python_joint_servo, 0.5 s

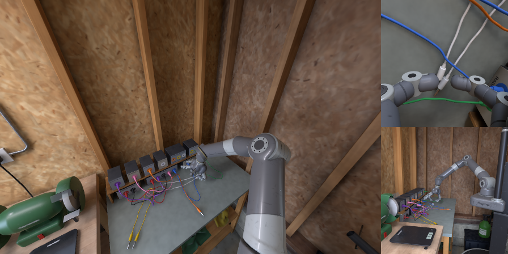R joints 35 52 48 101 -64 45 -17, 673 30 58, 20 9 -98, 70 68 21, 16, tips 0 -21 158, 30 124 158, 0 19 160, -30 125 157. Torso joints 751. Base. Camera 30 147 846, 86 -9 -49, -11 -99 0
arm.servo_j([0.605, 0.901, 0.835, 1.757, -1.114, 0.780, -0.302])
arm.gripper.move(0.016)
arm.move_thumb(0.000, -0.021, 0.158)
arm.move_index(0.030, 0.124, 0.158)
arm.move_middle(0.000, 0.019, 0.160)
arm.move_ring(-0.030, 0.125, 0.157)
torso.move(0.751)
base.move(0.000, 0.000, 0.000)

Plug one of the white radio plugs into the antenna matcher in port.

arm.servo_j([0.591, 0.980, 0.808, 1.721, -1.168, 0.743, -0.329])
arm.move_thumb(0.000, -0.021, 0.159)
arm.move_index(0.030, 0.125, 0.157)
arm.move_middle(0.000, 0.020, 0.160)
arm.move_ring(-0.030, 0.125, 0.156)
